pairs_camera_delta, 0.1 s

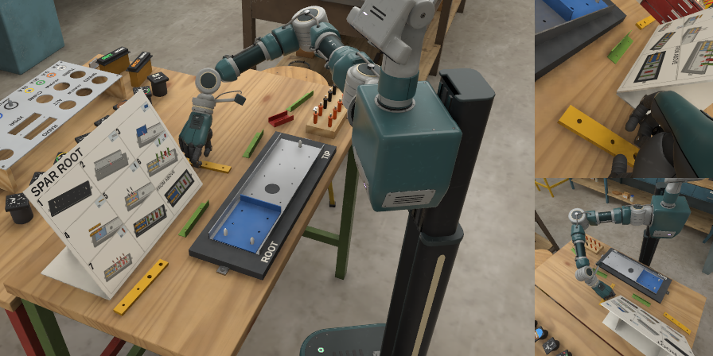R -180 -45 1609, 1 78 62, -33 59 -74, 18, tips 17 24 106, 17 70 108, 6 43 74, -10 40 66, -21 39 60. Base. Camera 1013, 0 -77 -64

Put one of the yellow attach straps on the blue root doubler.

position x=+0 y=+8 z=+8 rotation rx=+0.0 ry=+0.0 rz=+0.1 grip=+1 thumb thumb_x=+0 thumb_y=+0 thumb_z=+0 index index_x=+0 index_y=+0 index_z=+0 middle middle_x=+0 middle_y=+0 middle_z=+0 ring ring_x=+0 ring_y=+0 ring_z=+0 little little_x=+0 little_y=+0 little_z=+0 | base forward=+0 left=+0 turn_left=+0.0
